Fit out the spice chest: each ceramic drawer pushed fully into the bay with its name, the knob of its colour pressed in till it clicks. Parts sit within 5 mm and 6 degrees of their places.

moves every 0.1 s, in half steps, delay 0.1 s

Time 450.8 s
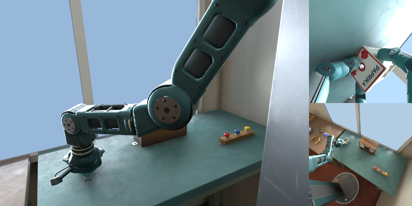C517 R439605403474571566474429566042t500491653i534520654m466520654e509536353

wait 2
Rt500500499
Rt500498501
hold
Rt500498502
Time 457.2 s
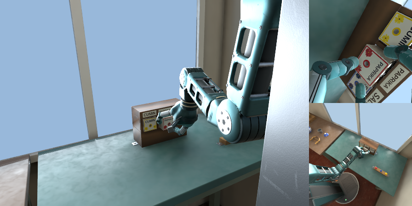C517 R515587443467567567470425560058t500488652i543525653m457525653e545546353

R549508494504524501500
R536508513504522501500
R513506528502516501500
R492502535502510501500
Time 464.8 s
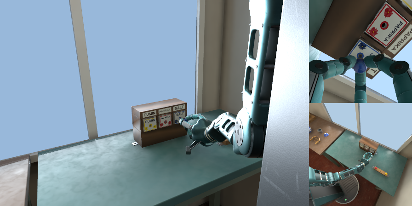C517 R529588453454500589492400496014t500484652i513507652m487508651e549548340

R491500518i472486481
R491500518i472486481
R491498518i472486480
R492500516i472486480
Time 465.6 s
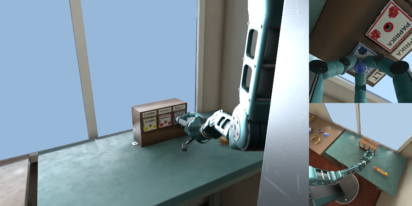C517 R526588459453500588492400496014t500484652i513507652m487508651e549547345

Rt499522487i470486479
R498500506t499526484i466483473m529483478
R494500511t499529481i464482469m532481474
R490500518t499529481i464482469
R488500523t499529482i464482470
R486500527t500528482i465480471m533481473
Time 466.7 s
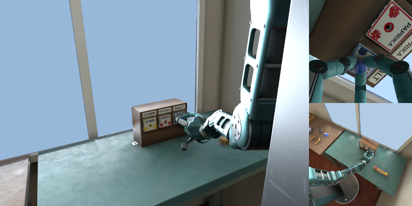C517 R526588459454500589492400496014t500484651i513507651m487508651e549547347

R497500503
R499502502
R499500502
hold
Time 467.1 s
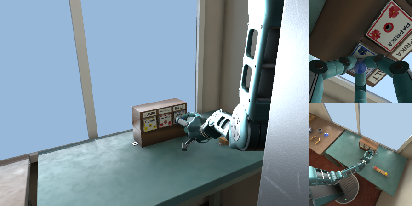C517 R526588459454500589492400496014t500484651i513507652m487508651e549547345

hold
Rt500522488i472484480m526485482
R498502506t500508497i490494495m510494495
Rt500499500i500500501m500500501
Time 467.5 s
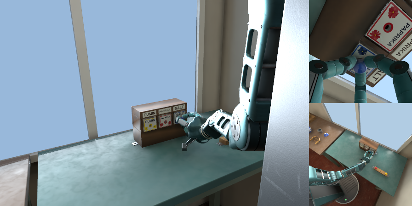C517 R526588459453500588492400496014t500484651i513507652m487508651e549547345

Rt500499500i501500500m499500500
R497502503t500498499i501501499m499501499
R501502498t500498499i501501499m499501499
R508500484t500494500i506503500m495503500
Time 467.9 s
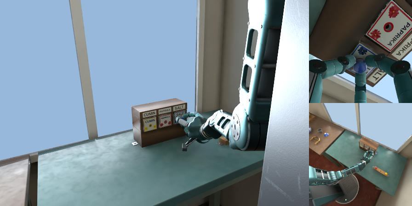C517 R526588459453500589492400495019t500482652i515509652m485509652e549547346

R515500469496498499500t500489501i512507500m490506501
R519498471490494492500t500491501i510506500
R522498480480488484500i506504500
R535498491469484474500
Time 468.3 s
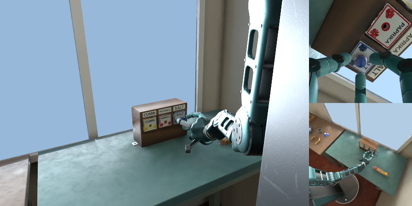C517 R529588454452504588490401499038t500472652i524514652m477513652e549547341

R552498497460484465500
R563498501455484461500
R570496501453486460500
R570494501451488459500
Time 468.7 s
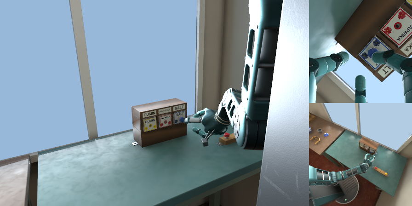C517 R538589452447538576467408523042t500471652i525515652m474515652e551547348

R570494501449488459500
R568494501449490459500
R566494500450492457500
R562498499450492457500
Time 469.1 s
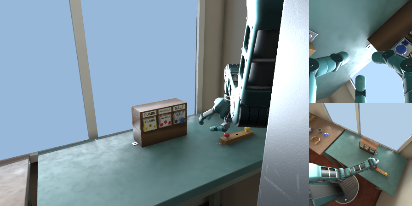C517 R554589451459575551440435547042t500471652i525515652m474515652e554542366

R558502499451492457500
R552510497453492458500
R539518497456492461500
R522518497466492469500
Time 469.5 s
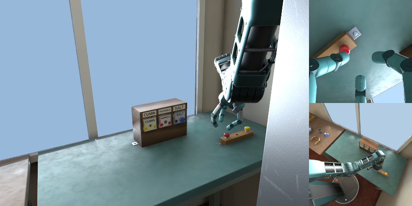C517 R567590450483597519424475560042t500471652i525515652m474515652e555533384

R508514501478494477500
R502510501489496488500
hold
R501500498
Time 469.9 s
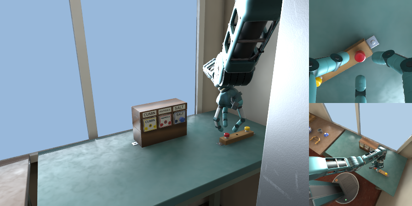C517 R570594449500600500419500558042t500471652i525515652m474515652e552526394

hold
R500502500t500503500i498499500m502499500
R500510500t500505500i496498500m504498500
R500518500
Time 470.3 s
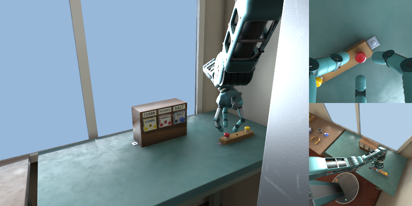C517 R571594449500600500419500558042t500471652i525515652m474515652e552526394

R500524500t500505500i496498500m504498500
R500524500t500505500i496498500m504497500
R500522500t500505500i496498500m504498500
R500520500t500505500i496498500m504497500
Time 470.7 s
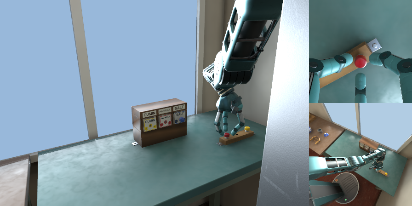C517 R571598449500600500419500558031t500478652i521512652m479512652e552525395

R500512500t500505500i496498500m504497500
Rt500505500i496498500m504497500
Rt500505500i496498500m505497500
Rt500501500i496498500m505497500
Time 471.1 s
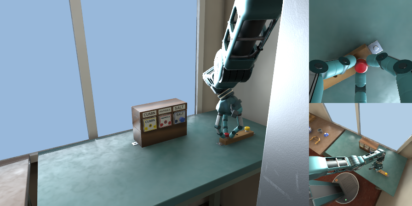C517 R571601449500600500419500558020t500483653i517510652m483510653e552524396

R500498500t500501499i499499499m502499499
R500486500t500512494i485492492m516491491
R500474500501500503500t500524486i473484480m528484479
R496472499508504507500t500530480i465480471m536479469
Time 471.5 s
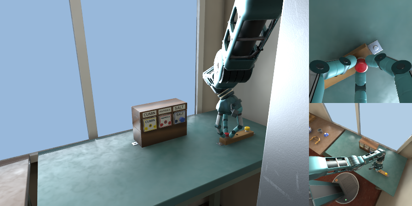C517 R571600449500600500419500558017t500485652i515509652m485509653e552525395

R490478499517506517500t500526483i469482475m533481473
R470482494533508527500t500519489i475485483m526485482
R448486492543510534500i475486483
R428492487550510539500t500520488i474485481m528484480
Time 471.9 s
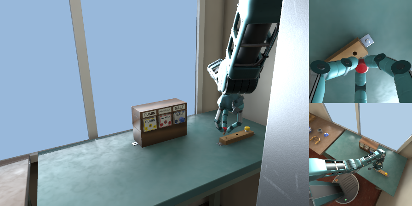C517 R567595449489598514422483560014t500487651i514508651m486508652e553532386

R415494487551508541500t500523486i471483478m531482476
R408496484551508541500t500526484i468481474m534481472
R406496484552508539500t500527482i466481472m535480470
R404496483551510541500
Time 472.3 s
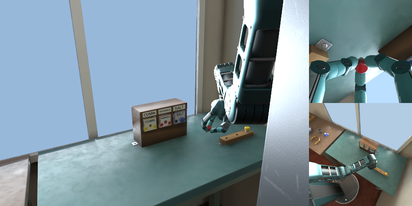C517 R550593447465580548437442551014t500487651i514508651m486508652e552544363

R404494483551510541500t500526483
R404492483550510543500
R406492484550512543500
R417494490549512541500
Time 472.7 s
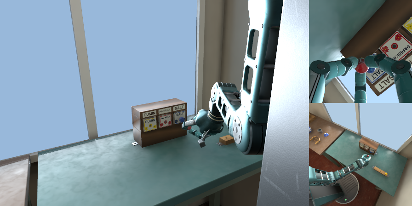C517 R529591444451545575462412528014t500487651i514508651m486508652e549548340

R431496497544512537500
R456498506532512528500
R475502510522510521500
R488502509t500524485i469482475m533482474
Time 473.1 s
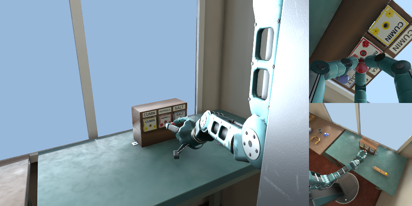C517 R515588443452507587488401501014t500487651i514508651m486508652e550547331

Rt500519490i475486483m527485482
Rt500518490i475486483m526485482
Ri475486483
R499500502
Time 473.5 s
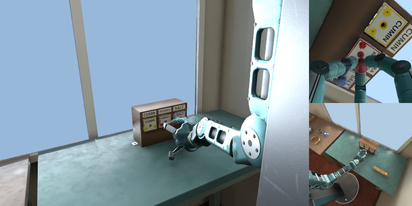C517 R514588445454500589492400496014t500487651i514508651m486508652e550547332

R497502508502500501500
R493504513
R491504514
R493500514
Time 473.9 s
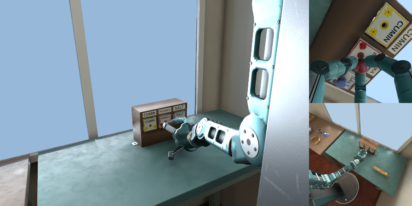C517 R513589446454499589493400495014t500487651i514508651m486508652e549547333

R493500514
R493500513
R493500513
R494500511
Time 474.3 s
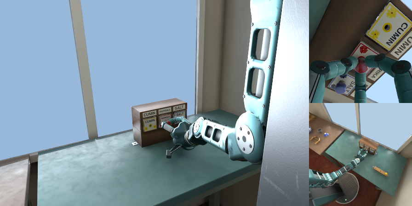C517 R511589449454499589493400495014t500487651i514508651m486508652e549548337

R495500507
Rt500520488i473485481m528485479
Rt500523487i470484478m531483476
Rt500525484i467482474m534481472
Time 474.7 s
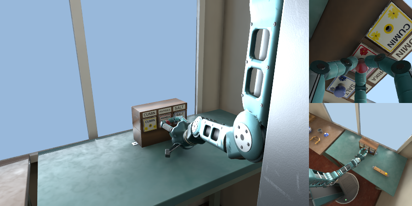C517 R511589450454499589493400495014t500487651i514508651m486508652e548548338

Rt500527483i466481472m535481471
R497498509i466481472
R492500516i466481472
R490498522
R486498527
R486498529
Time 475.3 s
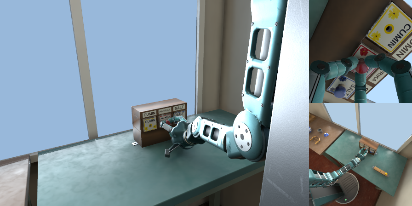C517 R510589450454500589493400496013t500487651i514508651m486508652e548548339

hold
hold
R493498514
R499498504
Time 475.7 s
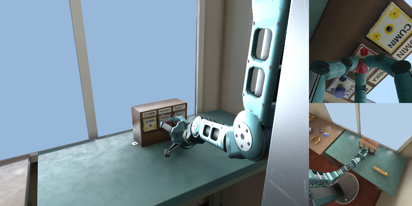C517 R510589450454500589493400496013t500487651i514508651m486508651e548548340

R499498502
hold
R499498504
R499498504
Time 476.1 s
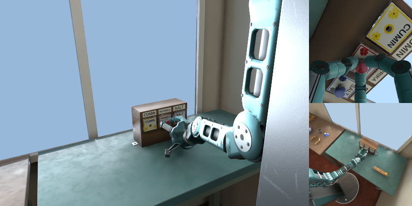C517 R510589450454500589493400496013t500487651i514508651m486508652e548548338

hold
Rt500521487i474485481m527484480
Rt500507496i490494495m510494495
R498498506t500499500i500500501m500500501
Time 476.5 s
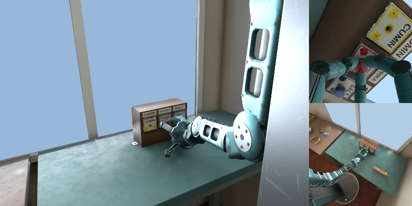C517 R510589450454500589493400496014t500487651i514508651m486508652e548548338

Rt500499500i501500500m499500500
Rt500499500i501501500m499501500
R499500504t500498499i501501499m498501499
R501500498t500494500i505503500m495503500
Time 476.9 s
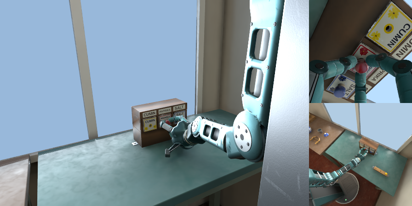C517 R510589450454499589493400495019t500484652i516509652m484509652e548548338

R508500484t500486500i511506500m489506500
R517500470499498497500t500487501m491505501
R522500467495494490500t500492501i506503501
R528498476493486478500
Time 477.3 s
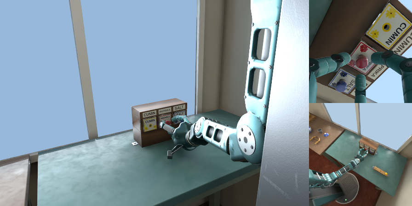C517 R513589447453501588491400496041t500471652i525515652m475514652e549548335

R549498492485478463500
R575500505481474453500
R593500518479474450500
R601500527479474450500
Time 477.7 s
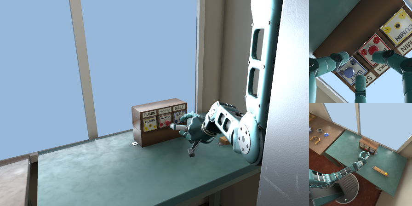C517 R524589445443525578464407503043t500470653i526515653m474515653e549548334

R606498531479476452500
R605498533478476454500
R603498532479476457500
R603496534479476457500
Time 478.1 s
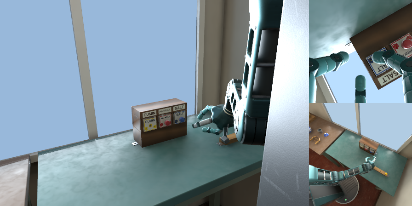C517 R546590450443555561434425506043t500470653i526515653m474515653e551547350

R603494532477476456500
R603494532477476456500
R602494530475474455500
R600494529475474455500
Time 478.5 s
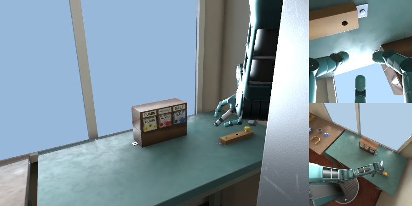C517 R569590456455579541414450503043t500470653i526515653m474515653e558541368

R598494528474474455500
R594498527472472452500
R581506524472470452500
R562514518475470457500
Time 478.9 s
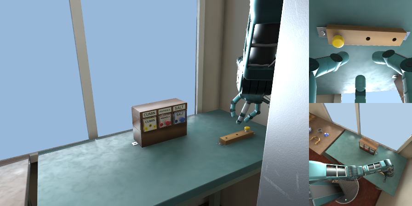C517 R590589461479596516403480490043t500470653i526515653m474515653e564531386

R535518510480476465500
R513518507485482476500
R499512502492490487500
hold
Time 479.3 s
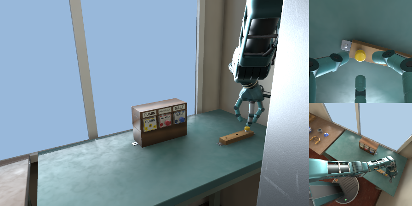C517 R597593463499600500403499475043t500470653i526515653m474515653e564523395

hold
R500502500
hold
hold
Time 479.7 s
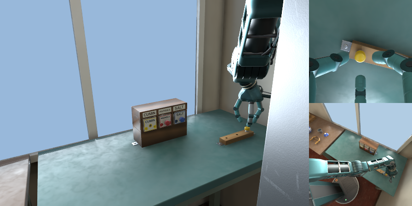C517 R597594463500600500403500475043t500470653i526515653m474515653e564522396

R500510500t500503500i497498500m503498500
R502520501t500505500i495497500m505497500
R502526501t500505500
R500526500t500505500i495497500m505497500
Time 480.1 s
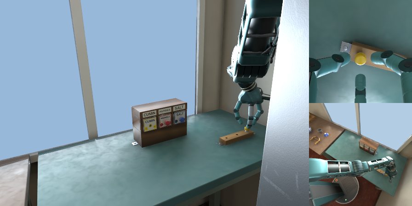C517 R597596463500600500403500475036t500474653i523513653m477513653e564522397

R500524500t500505500i495497500m505497500
R500518500t500505500i495497500m505497500
R500510500t500505500i495497500m505497500
Rt500505500i495497500m505497500
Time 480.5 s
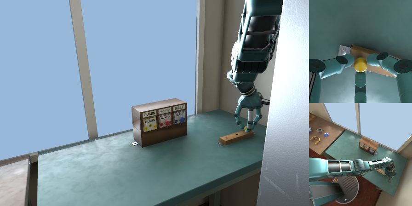C517 R597601463500600500403500475024t500480653i518510653m482510653e565519399

Rt500505500i495497500m505497500
Rt500505500i499499500m501499500
R500498500t500507497i490494495m510494495
R498488499t500517490i476486484m524486484
R498474499502502501500t500527482i465480471m535480471
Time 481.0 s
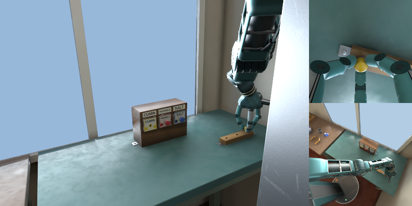C517 R597601463500600500403500475017t500484653i515509653m485509653e565519399

R494466498509510510500t500528481i464479469m536479469
R486466493517520519500
R459474483522528529500m535480470
R430482475527530537500t500526483
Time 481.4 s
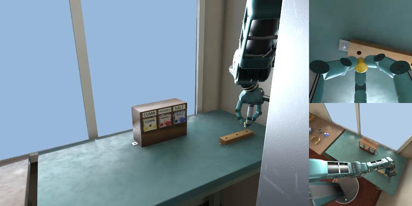C517 R596595463494600507402495482014t500486651i514508652m487508652e564525393

R409488468528530540500
R400494465527528537500
R397498466525526536500
R397502466523524536500
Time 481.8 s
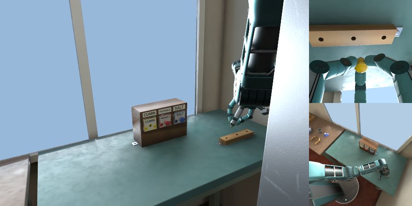C517 R578592457472591530404471500014t500486651i514508652m487508652e559537376

R398502464523522536500
R399502462522522533500
R399500462522522533500
R399500462522520535500
